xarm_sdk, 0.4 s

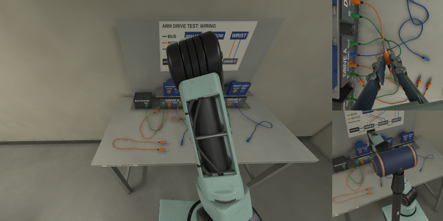R 596 47 200, 7 -10 -99, -89 -46 -2, 14. Base. Camera 3 139 663, 74 3 -67, 4 -100 0
arm.set_servo_cartesian([595.9, 46.7, 200.5, -178.8, -6.9, -63.0])
arm.set_gripper_position(89)
base.move(0.0, 0.0, 0.0)

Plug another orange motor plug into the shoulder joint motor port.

arm.set_servo_cartesian([628.5, 105.6, 205.1, -176.3, -13.1, -22.3])
arm.set_gripper_position(0)
